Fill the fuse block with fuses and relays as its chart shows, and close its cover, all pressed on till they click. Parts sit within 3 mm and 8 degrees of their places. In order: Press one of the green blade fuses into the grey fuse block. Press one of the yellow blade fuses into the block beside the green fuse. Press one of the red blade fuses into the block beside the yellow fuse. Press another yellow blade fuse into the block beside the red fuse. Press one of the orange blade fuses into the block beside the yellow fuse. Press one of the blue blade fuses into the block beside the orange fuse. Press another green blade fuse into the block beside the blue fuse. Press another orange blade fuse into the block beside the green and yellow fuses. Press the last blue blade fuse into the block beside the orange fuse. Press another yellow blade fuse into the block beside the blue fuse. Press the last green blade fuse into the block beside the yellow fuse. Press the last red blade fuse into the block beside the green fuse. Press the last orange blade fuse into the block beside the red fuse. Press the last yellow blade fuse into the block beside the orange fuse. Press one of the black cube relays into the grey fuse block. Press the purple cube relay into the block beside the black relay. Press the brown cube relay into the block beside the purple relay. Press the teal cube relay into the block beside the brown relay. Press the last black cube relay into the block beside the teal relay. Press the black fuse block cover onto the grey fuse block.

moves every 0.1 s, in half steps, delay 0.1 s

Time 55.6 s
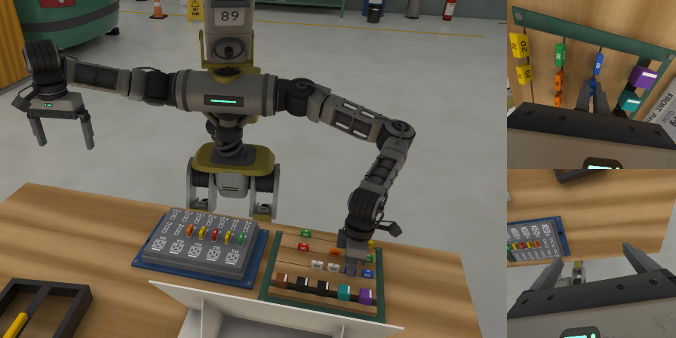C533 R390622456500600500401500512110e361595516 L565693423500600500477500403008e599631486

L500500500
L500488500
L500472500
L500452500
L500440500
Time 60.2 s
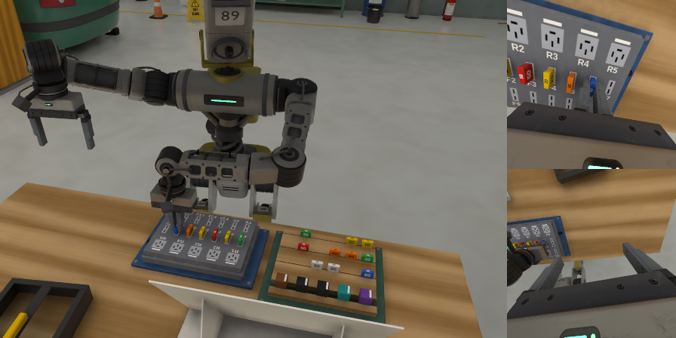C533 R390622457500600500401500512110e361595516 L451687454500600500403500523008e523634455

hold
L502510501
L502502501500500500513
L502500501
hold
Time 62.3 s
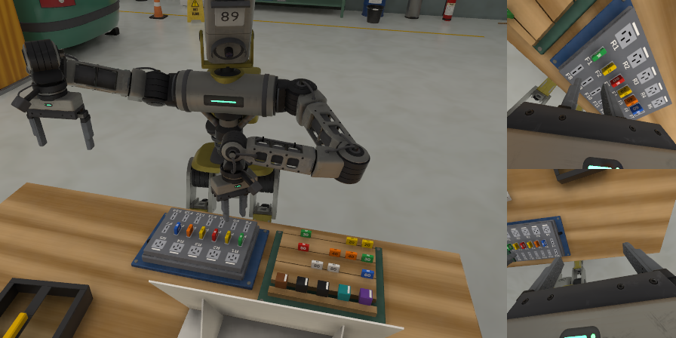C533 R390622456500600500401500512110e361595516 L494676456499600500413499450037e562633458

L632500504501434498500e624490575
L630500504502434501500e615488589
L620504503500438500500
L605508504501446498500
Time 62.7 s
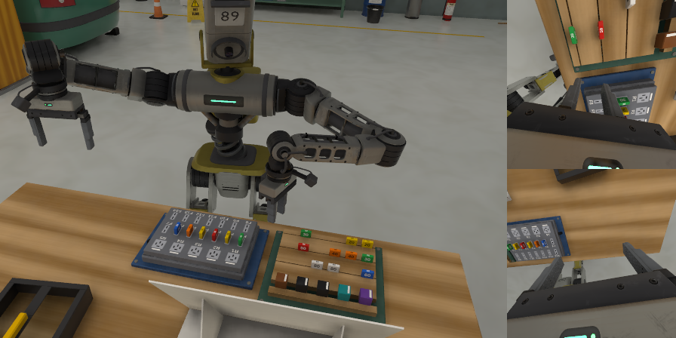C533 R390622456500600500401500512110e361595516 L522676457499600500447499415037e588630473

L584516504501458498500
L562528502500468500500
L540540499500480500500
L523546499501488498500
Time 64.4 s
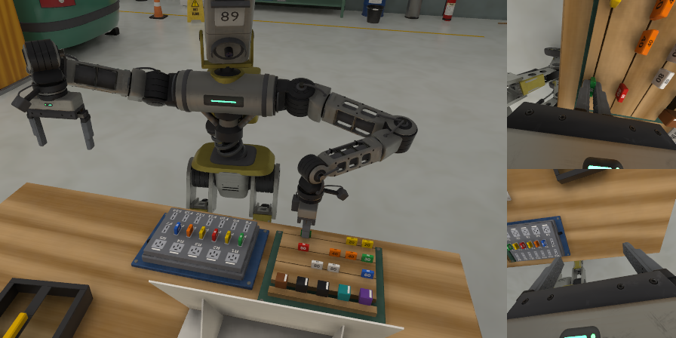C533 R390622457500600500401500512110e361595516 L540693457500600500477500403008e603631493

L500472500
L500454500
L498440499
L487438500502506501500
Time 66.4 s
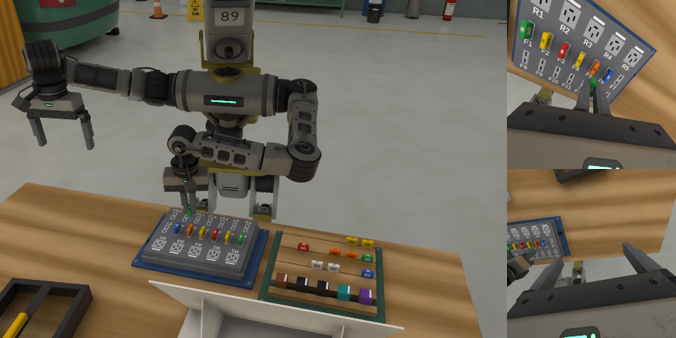C533 R390622456500600500401500512110e361595516 L458673457501600500400501499008e528629453

L440526497499528502500
L461538497499518502500
L478544498499510502500
L492530500
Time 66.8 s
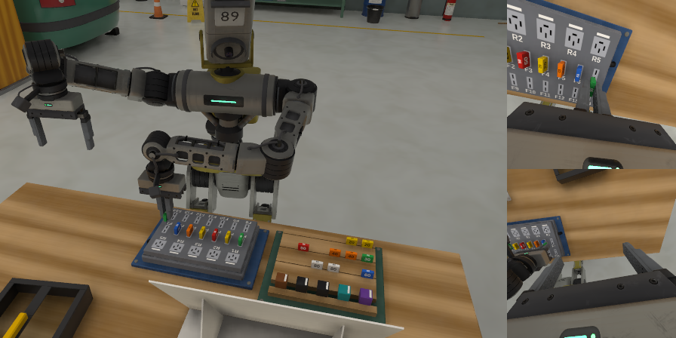C533 R390622456500600500401500512110e361595516 L444679457500600500402500521008e516630456

L498510501
hold
L501500498
L501502498
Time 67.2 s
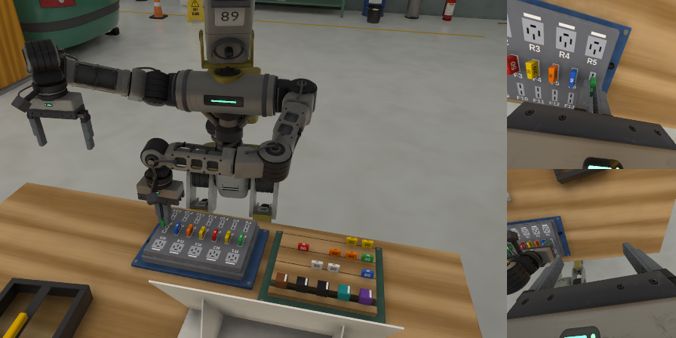C533 R390622456500600500401500512110e361595516 L443682457500600500403500523008e515632457

L501504498
L500508500
L500510500
L500510500
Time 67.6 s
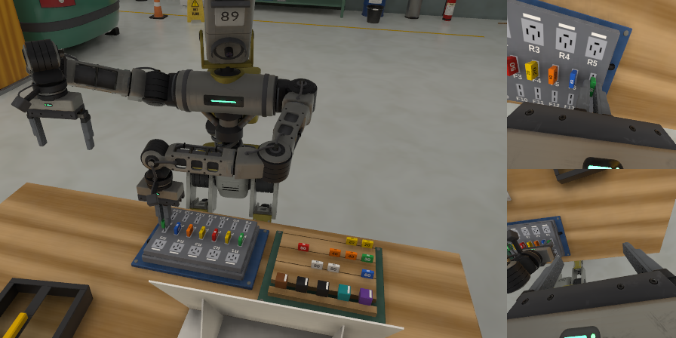C533 R390622456500600500401500512110e361595516 L443683456500600500403500522008e515632457

L500510500
L501512498
L501514498
L500516500
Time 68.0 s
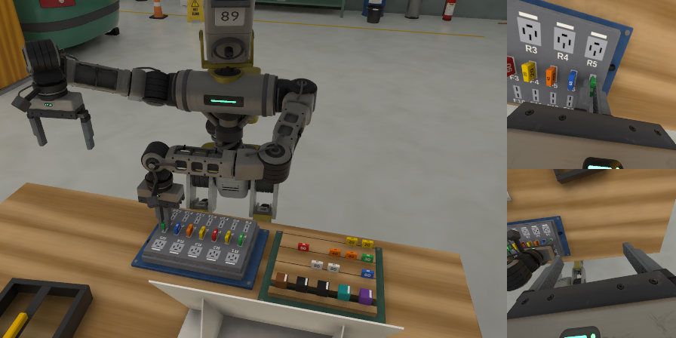C533 R390622457500600500401500512110e361595516 L443685456499600500403499522008e515633457

L500518500
L500520500
L500524500
L500522500
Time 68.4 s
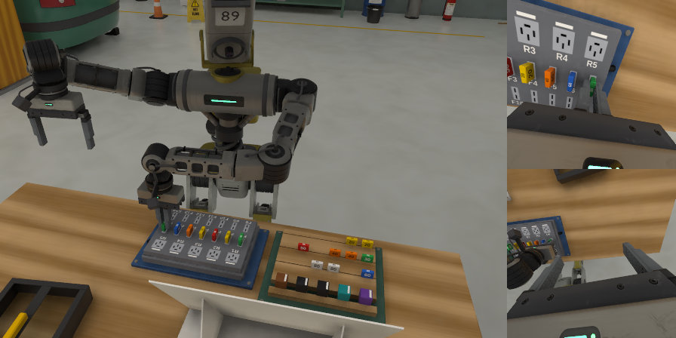C533 R390622457500600500401500512110e361595516 L443686456500600500403500522008e515634457

L500520500
hold
hold
L500510500e502496499
L500502500501500498513
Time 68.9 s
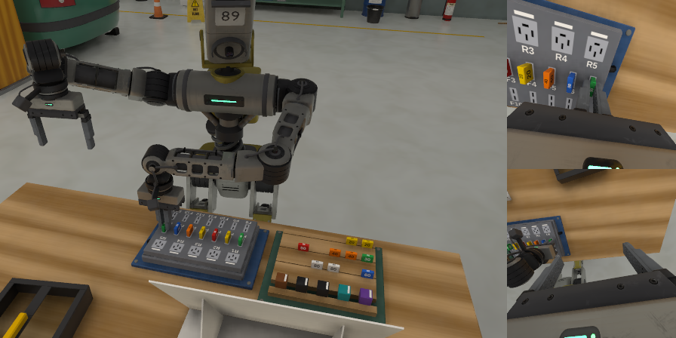C533 R390622457500600500401500512110e361595516 L443687456500600500403500522008e515634458

L500500500
hold
hold
L500498500
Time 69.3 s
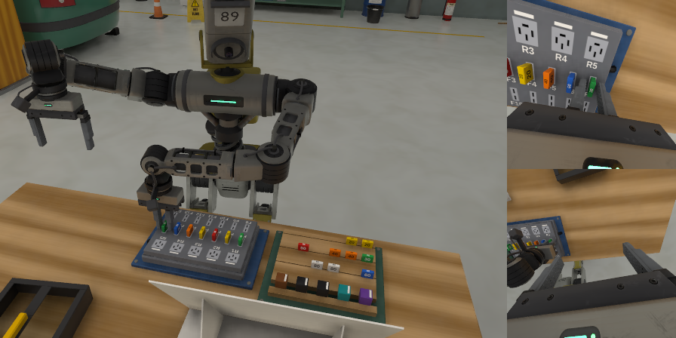C533 R390622456500600500401500512110e361595516 L443687456501600500403501522021e514633457

L500490500
L500480500
L500466500
L502458499
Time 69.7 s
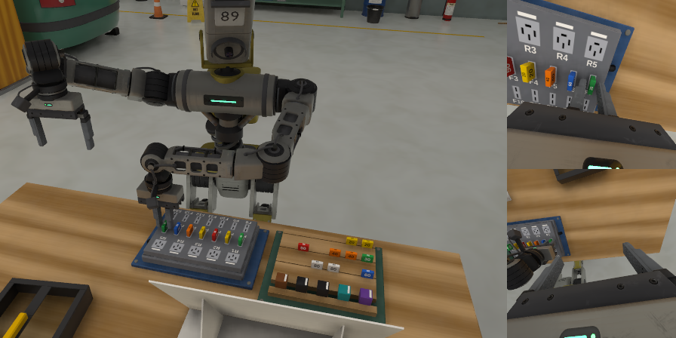C533 R390622456500600500401500512110e361595516 L443685457500600500403500522021e514632457

L515464498500494500500
L531478495500488500500
L555486491500478500500
L581490487500468500516
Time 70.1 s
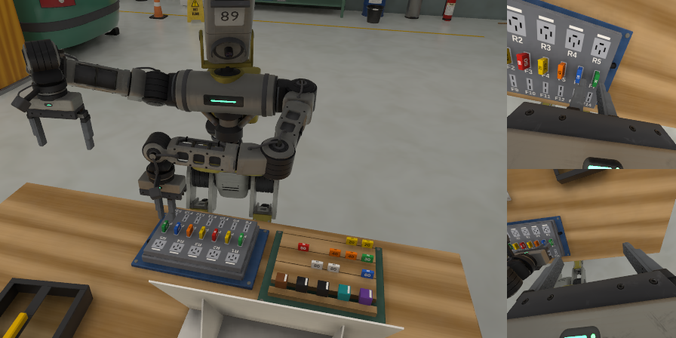C533 R390622456500600500401500512110e361595516 L446678456500600500402500518021e517629456

L605496483500460500500
L620500482502454501500e619508494
L629500480502450501500e624502504
L631500481501448498500e627502515
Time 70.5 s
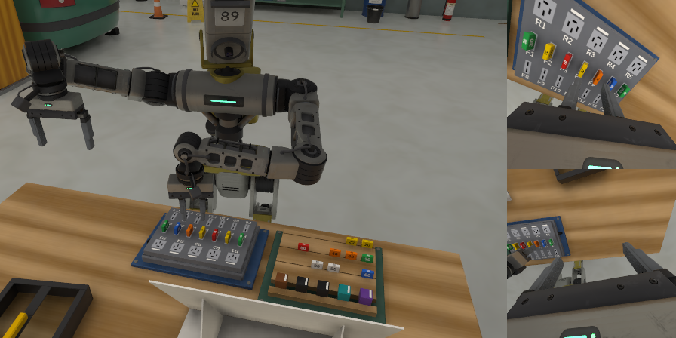C533 R390622456500600500401500512110e361595516 L467676453500600500401499490037e538631453

L631500481501448498500e626500527
L629500480501450498500
L629502480500450500500
L629502480502448501500
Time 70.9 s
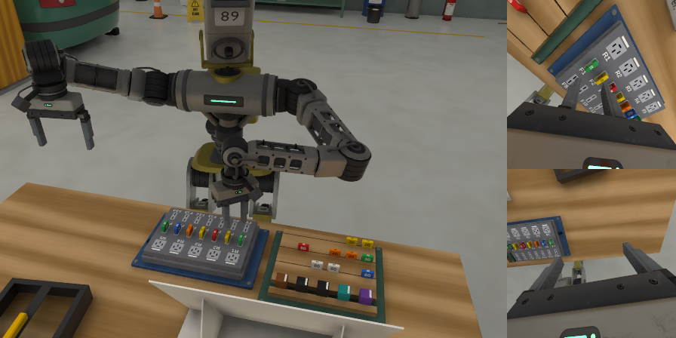C533 R390622456500600500401500512110e361595516 L495676449500600499411500454037e566631459

L630500478502448499500
L630500478501450498500
L629502480501450498500
L627500481500450500500
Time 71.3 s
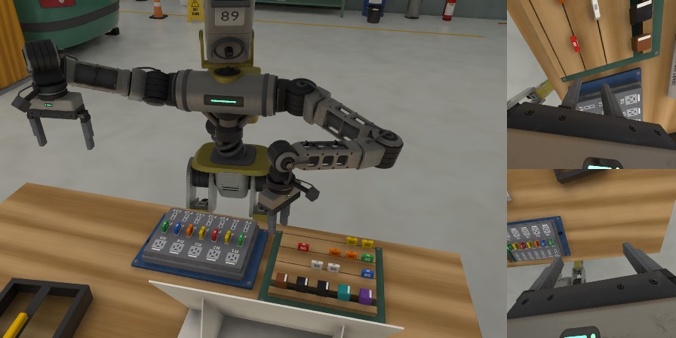C533 R390622456500600500401500512110e361595516 L523676444500600500435500424037e588630473

L618502483500454500500
L603508483501460498500
L581518487501468498500
L559528491500476500500
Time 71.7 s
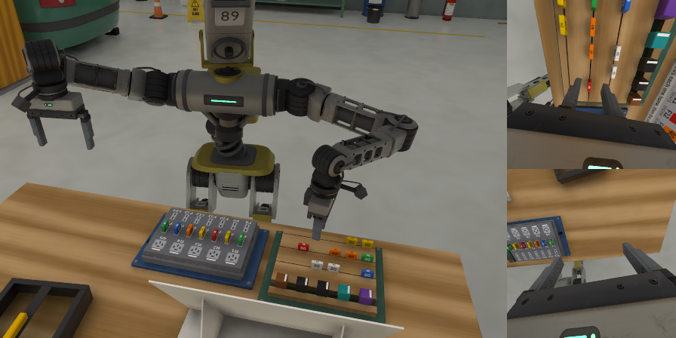C533 R390622457500600500401500512110e361595516 L548677441500600500465500406037e601627489

L540540493500486500500
L522544496501492498500
L511530499
hold
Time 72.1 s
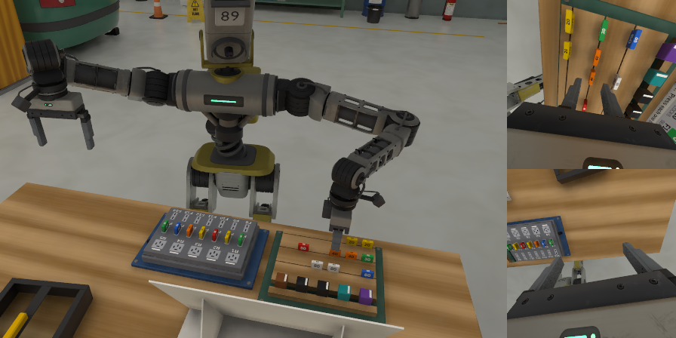C533 R390622456500600500401500512110e361595516 L558684439500600500477500403037e604627494

hold
hold
L498518499e502496501
L498536499
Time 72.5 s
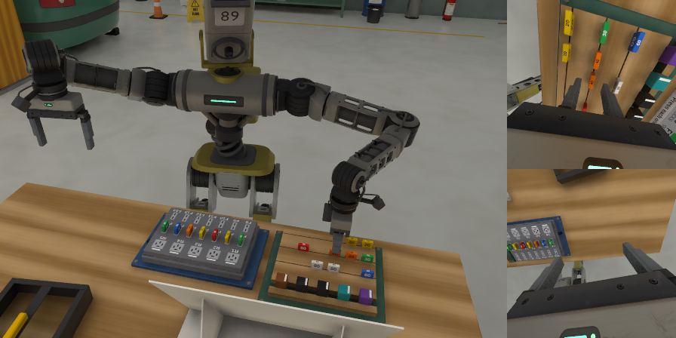C533 R390622456500600500401500512110e361595516 L558686439500600500477501403037e604628494

L501536498
L500528500499500502463
L500516500
hold
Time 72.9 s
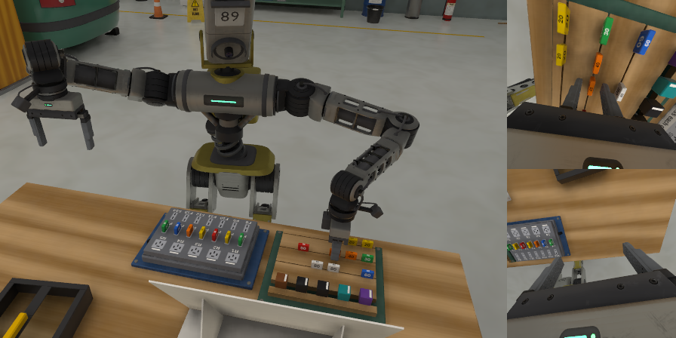C533 R390622456500600500401500512110e361595516 L558693439500600500477500403019e604628494

hold
L500500500
L500488500
L500472500
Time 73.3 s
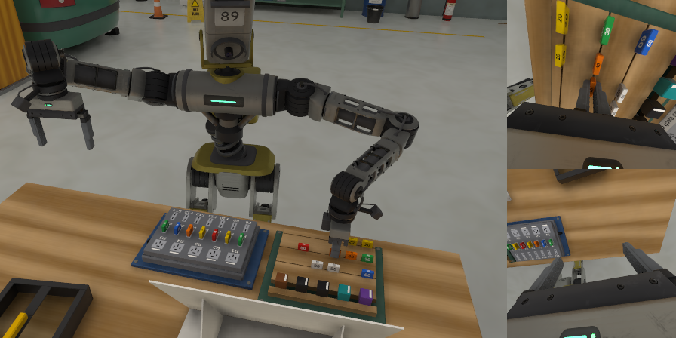C533 R390622456500600500401500512110e361595516 L558693439500600500477500403008e604628494

L500452500
L498440501
L490438505501508498500
L476442510501520498500
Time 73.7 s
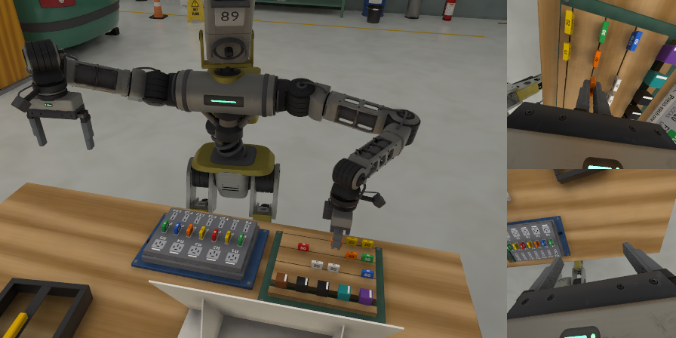C533 R390622456500600500401500512110e361595516 L557682439500600500477500403008e604626494

L454456513500534500500
L435470520500548500500
L417482527500564500500
L403490532500574500500
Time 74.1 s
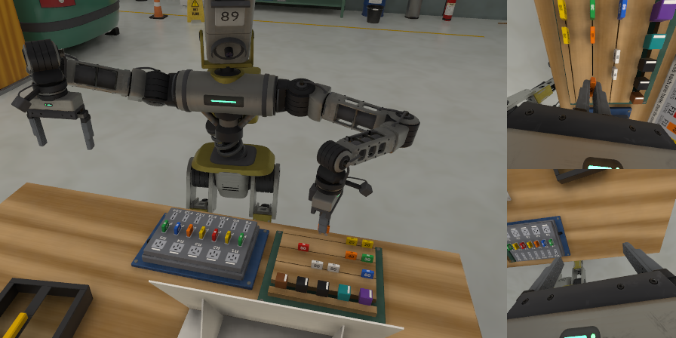C533 R390622456500600500401500512110e361595516 L547674443500600500449500414008e602626490

L396498534502578501500e456510439
L395500536502580501500e443504433
L395500536500580500500
L398500534500578500500
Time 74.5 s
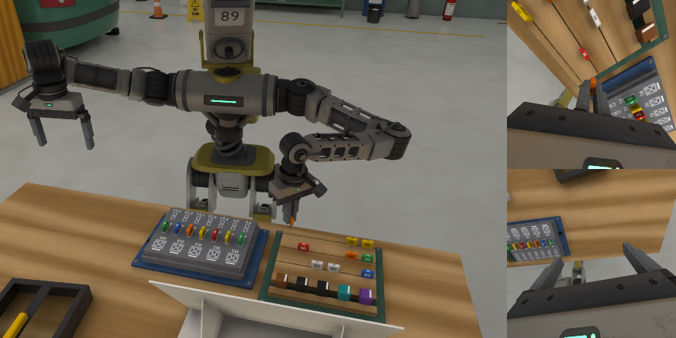C533 R390622456500600500401500512110e361595516 L524673450500600500410500457008e593627477

L405504530500572500500
L417508527499564502500
L435516522499550502500
L451526517502536501500
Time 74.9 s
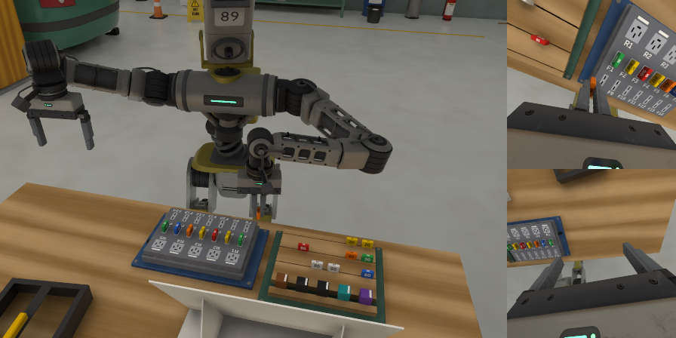C533 R390622456500600500401500512110e361595516 L505674456500600499400500507008e577630465

L467538511502524501500
L481544507500514500500
L493530504
hold
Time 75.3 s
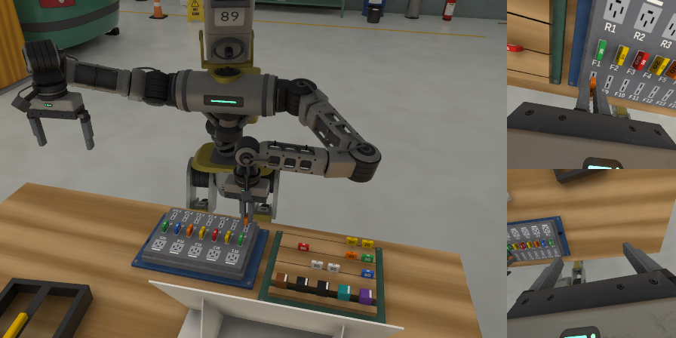C533 R390622456500600500401500512110e361595516 L499682459501600500403501522008e570634461

L500500500499500502500
hold
hold
hold
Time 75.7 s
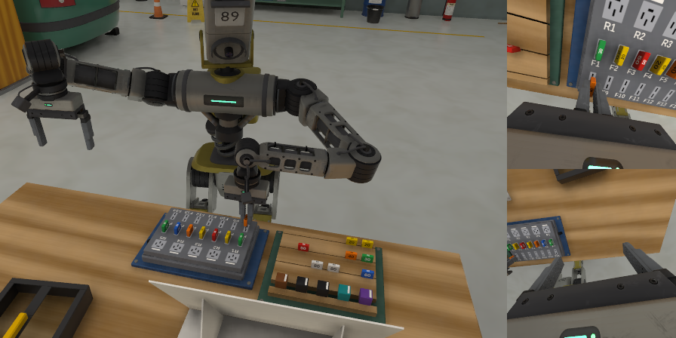C533 R390622456500600500401500512110e361595516 L499682459500600500403500523008e570635462

L501504498
L501508498
L501510498
L500510500
L500510500
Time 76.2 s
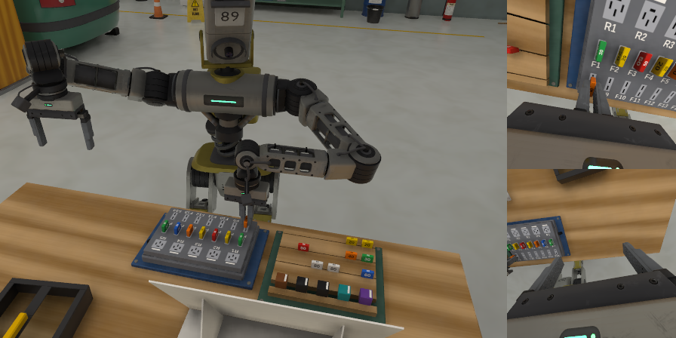C533 R390622456500600500401500512110e361595516 L499684458500600500403500522008e570636462

L500512500
L500514500
L500516500
L500516500
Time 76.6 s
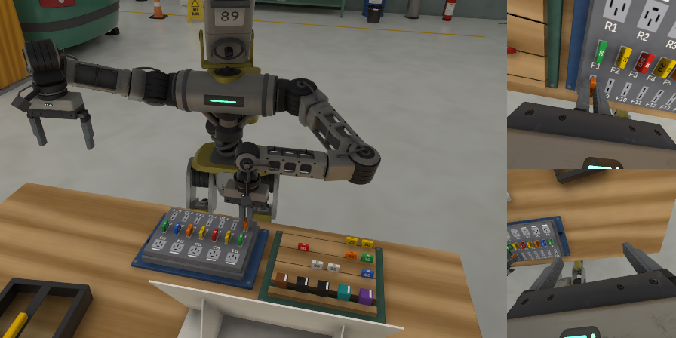C533 R390622457500600500401500512110e361595516 L499685458500600500403500522008e570636462

L500518500
L500522500
L500522500
hold
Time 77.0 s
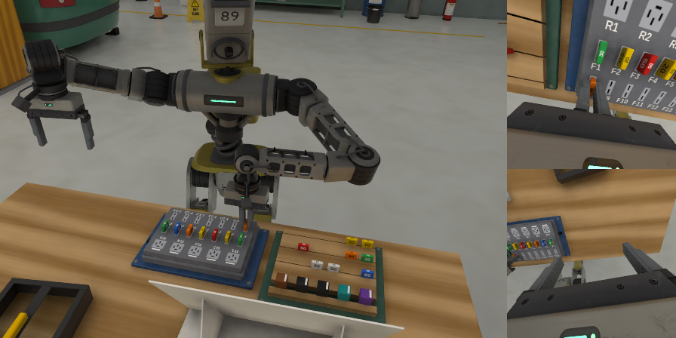C533 R390622457500600500401500512110e361595516 L499687458500600500403500523008e570637462

hold
hold
L500510500
L502502501500500500513
L502500501
